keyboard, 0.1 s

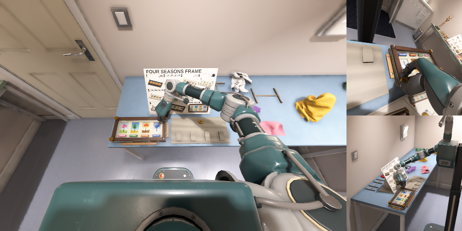R -53 663 337, 1 100 0, -65 1 -76, 12, tips 16 35 123, 23 57 123, 7 67 125, -10 40 60, -21 40 54. Base. Head 0 62. Camera 1495, 0 88 47, 100 0 0

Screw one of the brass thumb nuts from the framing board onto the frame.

> s1 e11 x12 thumb -1 0 1 ring 0 1 -2 little 0 1 -1
